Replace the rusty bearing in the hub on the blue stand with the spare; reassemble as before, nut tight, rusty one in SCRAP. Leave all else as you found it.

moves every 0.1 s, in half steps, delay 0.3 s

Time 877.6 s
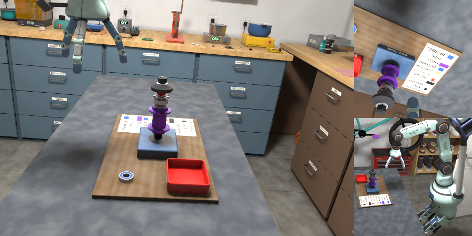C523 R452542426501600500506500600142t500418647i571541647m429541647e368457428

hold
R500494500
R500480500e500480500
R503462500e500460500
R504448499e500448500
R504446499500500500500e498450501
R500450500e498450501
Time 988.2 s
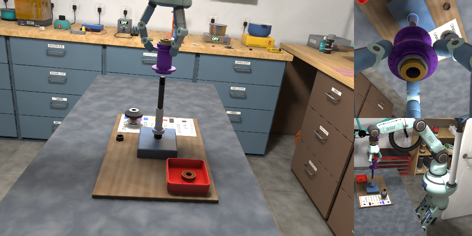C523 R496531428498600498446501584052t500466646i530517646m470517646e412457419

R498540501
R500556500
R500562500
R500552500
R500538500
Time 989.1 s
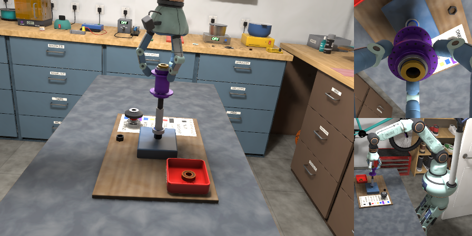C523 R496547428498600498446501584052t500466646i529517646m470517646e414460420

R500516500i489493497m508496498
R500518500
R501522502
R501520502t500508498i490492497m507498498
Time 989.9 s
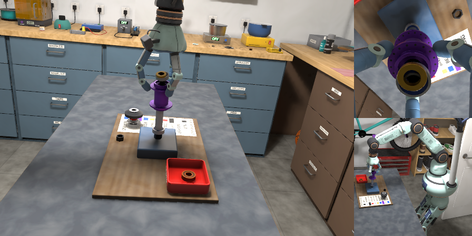C523 R496556428498600498446501584047t500467646i528517646m473515646e417462420

Rm506495498
Rm506494498
hold
hold
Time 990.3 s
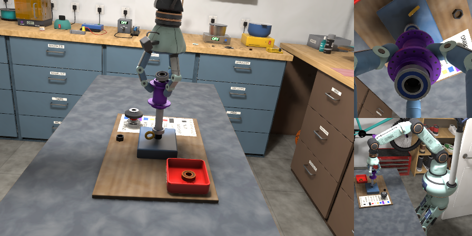C523 R495556428498600498446501584036t500473645i522512644m478514645e417462420

hold
hold
R502500499
R500500497502500499500
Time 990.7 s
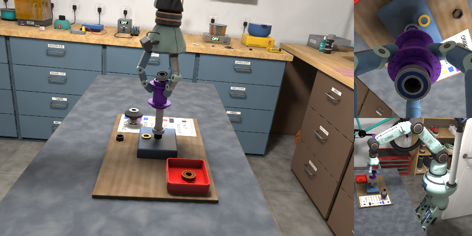C523 R495556428498600498446501584036t500474645i522512645m478514645e417462420

R499498496503500498500
R499498496503500498500
hold
hold
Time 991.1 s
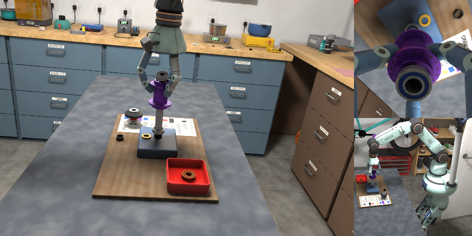C523 R496557428499600498446501584035t500474645i522512645m478513645e417462420

Ri495497498m505494498
hold
hold
R500496500
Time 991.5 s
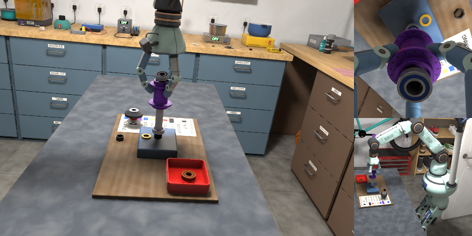C523 R496556427500600500446500584035t500474645i522512645m478513645e416462419

R500492500
R500490500
R497492500
R499492498
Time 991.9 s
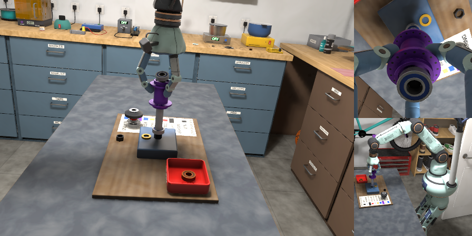C523 R496556427500600500446500584034t500474645i521511645m477512645e416462419

R500490500
R500490500
R500492500
R500494500
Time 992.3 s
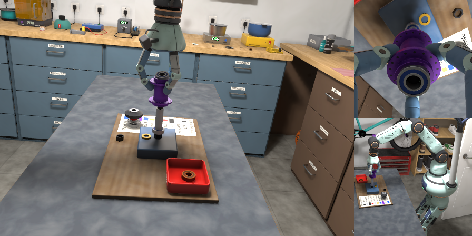C523 R495555427500600500446500584034t500474645i521511645m477512645e415461419

hold
hold
hold
R501500502t500502500i497500500m504497499
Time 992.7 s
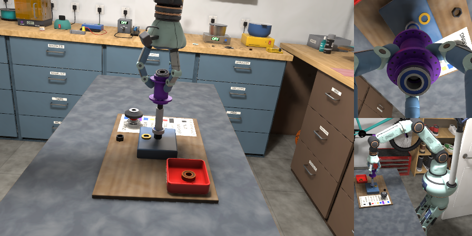C523 R495553427500600500446500584034t500474645i521511645m477512645e415461419

Rt500501500i499501500m503498499
R501502502i500501500m502499499
R500504500t500501500i501500500m501499500
R500504500i501500500m501500500
R500504500t499500500
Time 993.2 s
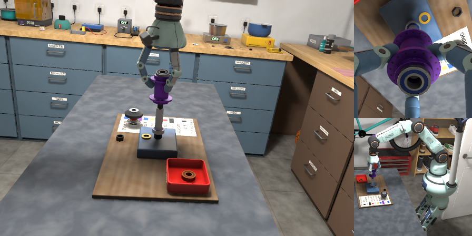C523 R496553427500600500446500584035t500474645i522512645m477512645e415461419

R500504500t500502500i499500501m502498500
R500506500
R500506500
R498504501
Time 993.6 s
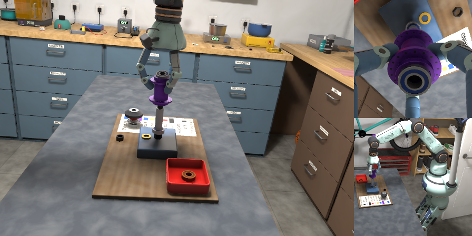C523 R496554427500600500446500584037t500473646i523513645m477513646e415461419

R498504501i499499499m502499499
R500504500t500503499i498498499m503499499
R500504500i497498499
Rt500502500i498499500
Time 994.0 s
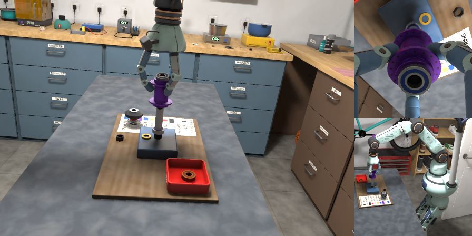C523 R496555428500600500446500584036t500474646i523513647m477512646e416461419

hold
hold
R500502500
R500506500
R498508501
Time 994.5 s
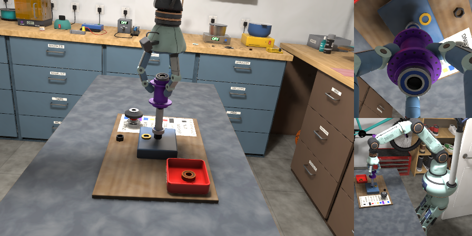C523 R496556428500600500446500584035t500475646i522512646m478512646e416462419

R500506500t500502500i497499499m503499500
R500506500
R500506500
hold
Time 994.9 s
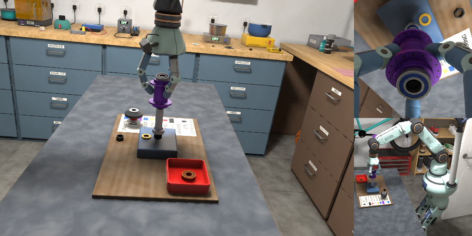C523 R496557428499600500446500584033t500475646i521512646m478512646e416462419

hold
hold
R500502500502504499500t500505498i495496498m506496497
R500502500502508499500t500508497i490494496m511493495
R500502500499514498500t500510496i488493495m513493494
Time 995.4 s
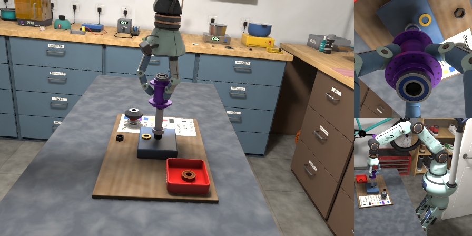C523 R496558428500600500446500584032t500476646i521512646m479512646e416462419

R500502500497518500500
R500504500500520500500
R502502499500522500500m512492495
R502502499500522500500
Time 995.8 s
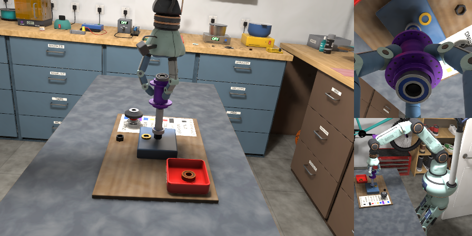C523 R496558428500600500452500588030t500477646i520511646m480512646e416462419

R500502500500520500500
R500502500500520500500
R500500500500520500500
hold
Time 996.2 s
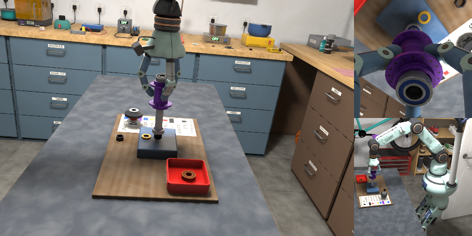C523 R496559428500600500467500594030t500477646i520511646m480512646e417462419

hold
hold
R500500500504500499500
R500500500509500498500
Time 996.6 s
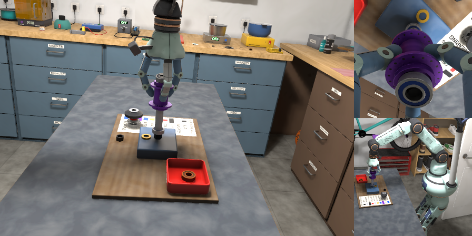C523 R496559428500600500477500597030t500477646i520511646m480511646e417462419

R500500500509500498500
R500502500509500498500
R500508500
R500512500
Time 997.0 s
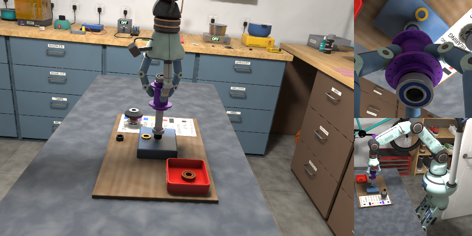C523 R496559428501600503477497597030t500477646i520511646m480511646e417462418

R498514501
R500512500
R500506500
R500502500
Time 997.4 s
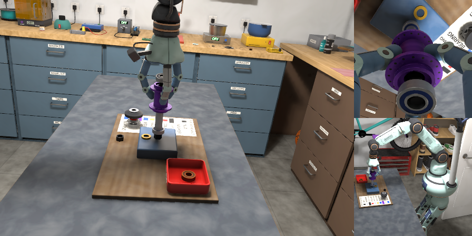C523 R496561428501600507477494597030t500477646i520511646m480511646e417462417

hold
hold
R500510500
R500520500
R500524500
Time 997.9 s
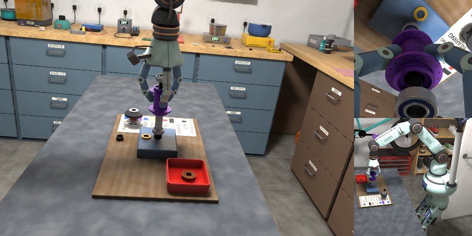C523 R496563428501600507477494597030t500477646i520511646m480511646e417463418

R500520500
R500516500
R500514500t500506497i491495496m509494495
Rt500502499i497498499m503498499
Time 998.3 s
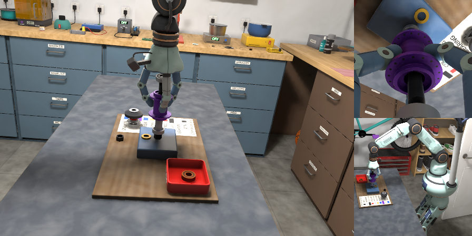C523 R496567428501600507477494597030t500477646i520511646m480511646e419464418

R500502500500502500500t500499500i501501500m499501500
Rt500497500i503502500m497502500
Rt500495500i504503500m496503500
Rt500482500i515509500m484509500
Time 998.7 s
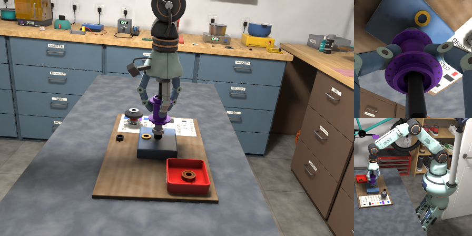C523 R496569428501600507477494597031t500476646i521511646m479511646e420465418

Rt500480500i517510500m482510500
Rt500481499i517510499m483510499
Rt500493500i508505500m493504500
R500498500t500502500i500501500m501500500
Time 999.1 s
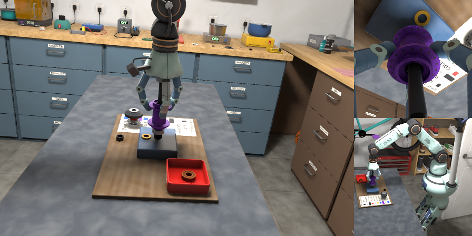C523 R496569428501600507478494597044t500469646i526515646m474515646e420465418

R497482500t500505501i496498501
R497462500500498500500m504498500
R500442500497480500500
R500432500493464500500t500505500i495497500m505497500
